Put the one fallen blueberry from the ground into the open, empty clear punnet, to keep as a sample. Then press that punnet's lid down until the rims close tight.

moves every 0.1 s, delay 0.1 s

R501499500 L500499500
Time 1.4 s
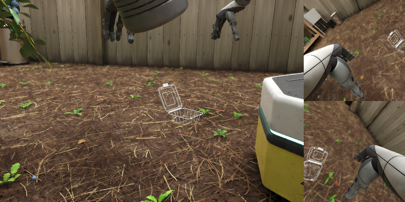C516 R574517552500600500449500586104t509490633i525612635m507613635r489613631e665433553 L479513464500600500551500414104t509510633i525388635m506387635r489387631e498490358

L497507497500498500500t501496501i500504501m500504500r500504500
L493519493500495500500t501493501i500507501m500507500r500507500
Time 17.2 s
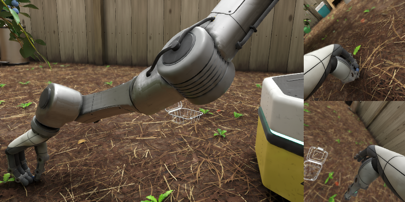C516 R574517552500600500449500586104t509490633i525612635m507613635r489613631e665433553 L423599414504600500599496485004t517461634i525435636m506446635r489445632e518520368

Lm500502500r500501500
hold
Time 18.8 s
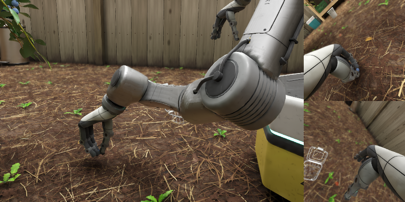C516 R574517552500600500449500586104t509490633i525612635m507613635r489613631e665433553 L465591444502600499594498466001t517460634i525436635m506449635r489447632e538531364

L537495545500506500500e506509524
L537494545500506500500i499503499r500501500
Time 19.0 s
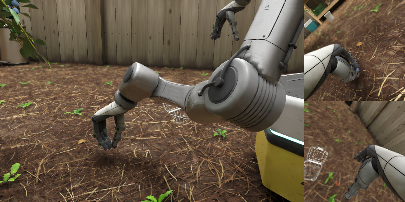C516 R574517552500600500449500586104t509490633i525612635m507613635r489613631e665433553 L473591454502600499592498461001t517459634i525436636m506449635r489447632e539533370

L537494545501506500500
L537494546501506500500
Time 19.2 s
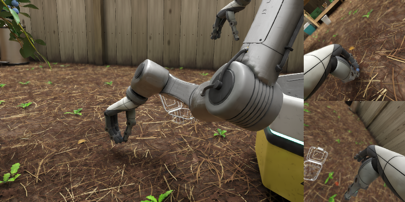C516 R574517552500600500449500586104t509490633i525612635m507613635r489613631e665433553 L480589463502600499591498458001t517460634i525436636m506449635r489448632e541535375

L537495545500506500500
L537495546500506500500e507507532
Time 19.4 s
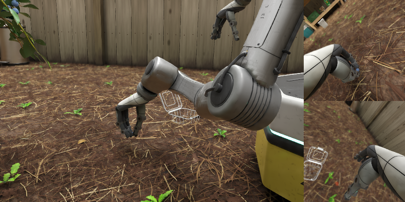C516 R574517552500600500449500586104t509490633i525612635m507613635r489613631e665433553 L488588473501600499589498454001t517460634i525437635m506449635r489448632e543537382

L536495545501506500500i500502500e507505533
L536495545501506500500e509504534
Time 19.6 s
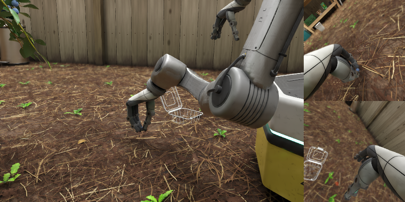C516 R574517552500600500449500586104t509490633i525612635m507613635r489613631e665433553 L495588483501600499587499450001t517460634i525437635m506449635r489448632e545538388

L537494546500506500500e510503536
L537494546500506500500t500497499i500502499m500501500e510502537
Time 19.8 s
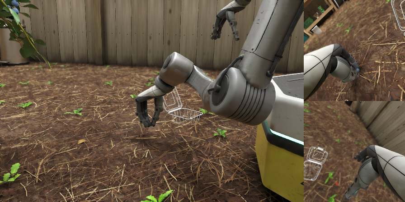C516 R574517552500600500449500586104t509490633i525612635m507613635r489613631e665432553 L502587492501600499584499446001t517460634i525436636m506449635r489448632e547539396

L537495545501506500500e511501536
L537495544501505500500e503497535
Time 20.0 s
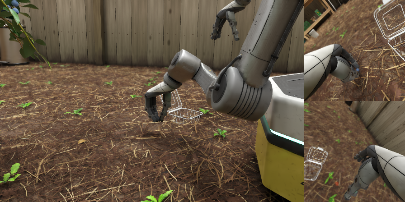C516 R574517552500600500449500586104t509490633i525612635m507613635r489613631e665433553 L510586502501600499582499443001t517460634i525437636m506449635r489448632e549539403

L536496544501505500500e496494535
L534497543501506500500e492491535
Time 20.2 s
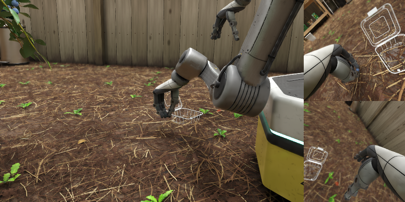C516 R574517552500600500449500586104t509490633i525612635m507613635r489613631e665433553 L517585511500600500580499440001t517460634i525437636m506449635r489448632e548538411

L534499541500506500500e492489535
L533500540500505500500e488485536
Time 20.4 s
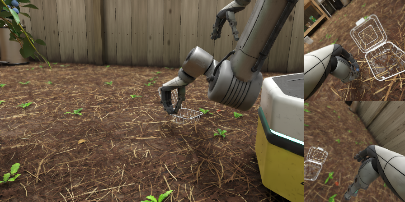C516 R574517552500600500449500586104t509490633i525612635m507613635r489613631e665432553 L524585520500600500577500437001t517460634i525437636m506449635r489448632e546536418

L530500537501505500500e485483536
L523500529501504500500e492487529
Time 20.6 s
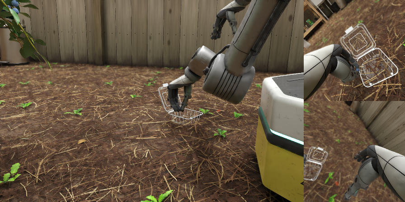C516 R574517552500600500449500586104t509490633i525612635m507613635r489613631e665432553 L531585529500600499575500434001t517460634i525437636m506449635r489448632e543532426

L516500520e501492520
L509499511501501499500
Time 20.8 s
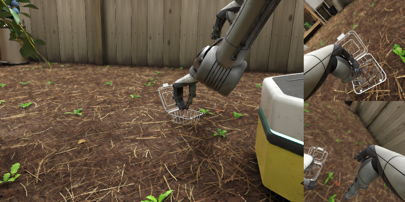C516 R574517552500600500449500586104t509490633i525612635m507613635r489613631e665432553 L535586534499600499573500432001t517460634i525437636m506449635r489448632e543530430

hold
hold
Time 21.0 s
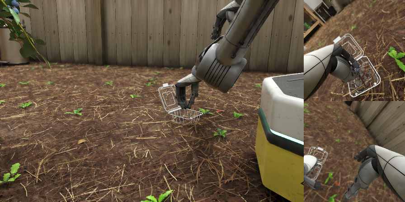C516 R574517552500600500449500586104t509490633i525612635m507613635r489613631e665432553 L537586536500600500573500432001t517460634i525437636m506449635r489448632e544530431

hold
L500511500
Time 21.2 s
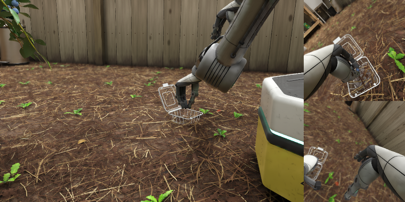C516 R574517552500600500449500586104t509490633i525612635m507613635r489613631e665432553 L537585536500600500573500432001t517460634i525437636m506449635r489448632e544530431

L500522500
L500525500
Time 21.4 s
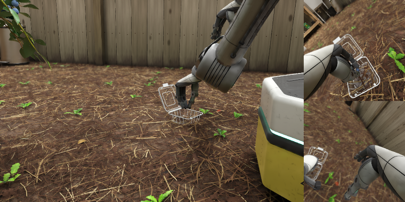C516 R574517552500600500449500586104t509490633i525612635m507613635r489613631e665432553 L537589536500600500573500432001t517460634i525436636m506449635r489448632e545530431

L500520501
L500514501
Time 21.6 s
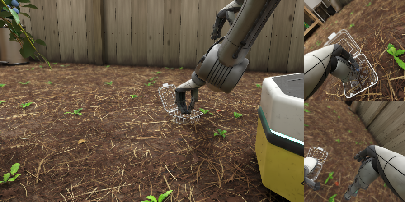C516 R574517552500600500449500586104t509490633i525612635m507613635r489613631e665432553 L537594536500600500573500432001t517460634i525436636m506449635r489448632e546530432

L500509500
L500504500
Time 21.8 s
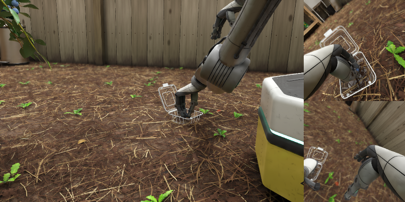C516 R574517552500600500449500586104t509490633i525612635m507613635r489613631e665432553 L537597537500600500573500432001t517460634i525437636m506449635r489448632e547531432

hold
hold
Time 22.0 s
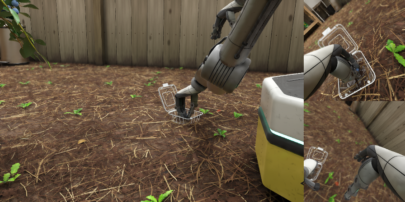C516 R574517552500600500449500586104t509490633i525612635m507613635r489613631e665432553 L537597537500600500573500432001t517460634i525437636m506449635r489448632e547531432

L500499499
hold
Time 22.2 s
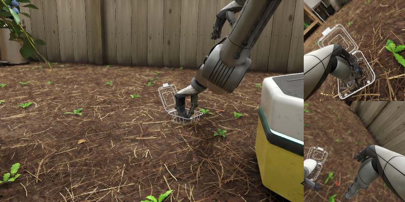C516 R574517552500600500449500586104t509490633i525612635m507613635r489613631e665432553 L537597537500600500573500432001t517460634i525437636m506449635r489448632e547531432

Lt500499500i500501500
L500497500t500501500i500499500m500499500
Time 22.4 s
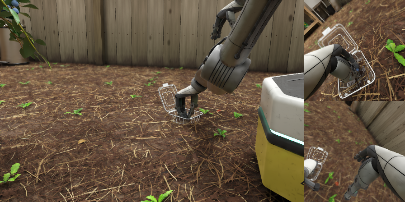C516 R574517552500600500449500586104t509490633i525612635m507613635r489613631e665432553 L537597536500600500573500432001t517460634i525436636m506449635r489448632e547531432

L500495500r500499500
L500492500500501501500t500501500i500499500m500498500r500498500
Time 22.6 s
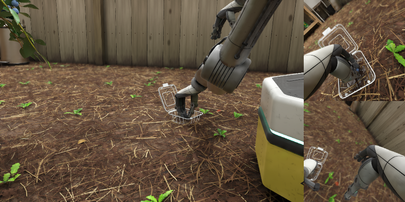C516 R574517552500600500449500586104t509490633i525612635m507613635r489613631e665432553 L537597536500600500573500432002t517461634i525436636m506449635r489448632e547531432

L501483500501501502500t500501500i500498500m500498500
L500474500502500502500t499503500i500497500m500496500r500496500
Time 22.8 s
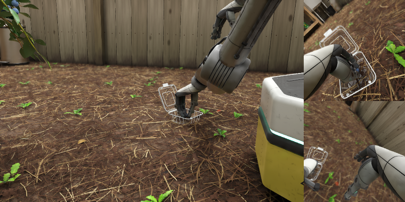C516 R574517552500600500449500586104t509490633i525612635m507613635r489613631e665432553 L537594537499600501572501431003t517461634i525435636m506448635r489447632e546531431

L496465503503500503500t499507500i500494500m500492500r500492500e490497499
L490461508503500503500t498510500i500492500m500486500r500489500e486494503
